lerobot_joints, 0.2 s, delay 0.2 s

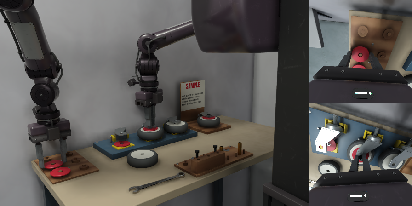R joints 78 -8 -105 56 -72 -2 -54, 487 79 920, 0 0 -100, 49 -87 0, 11. L joints 84 65 -124 85 -50 0 -59, 426 435 867, 0 0 -100, 17 -99 0, 55. Torso joints 860. Base. Camera -447 506 1202, 88 -42 -20, -44 -90 -3
{"right_j1.pos": 77.9, "right_j2.pos": -8.0, "right_j3.pos": -105.2, "right_j4.pos": 55.7, "right_j5.pos": -72.0, "right_j6.pos": -2.4, "right_j7.pos": -54.5, "right_grip.pos": 10, "left_j1.pos": 83.7, "left_j2.pos": 65.3, "left_j3.pos": -123.6, "left_j4.pos": 85.2, "left_j5.pos": -50.3, "left_j6.pos": 0.4, "left_j7.pos": -59.3, "left_grip.pos": 50, "t1.pos": 860.1, "forward.pos": 0.0, "left.pos": 0.0, "turn_left.pos": 0.0}

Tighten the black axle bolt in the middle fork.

{"right_j1.pos": 73.4, "right_j2.pos": -7.6, "right_j3.pos": -96.8, "right_j4.pos": 52.7, "right_j5.pos": -76.4, "right_j6.pos": -10.4, "right_j7.pos": -17.3, "right_grip.pos": 0, "left_j1.pos": 83.7, "left_j2.pos": 65.2, "left_j3.pos": -123.6, "left_j4.pos": 85.1, "left_j5.pos": -50.3, "left_j6.pos": 0.5, "left_j7.pos": -59.3, "left_grip.pos": 46, "t1.pos": 860.1, "forward.pos": 0.0, "left.pos": 0.0, "turn_left.pos": 0.0}
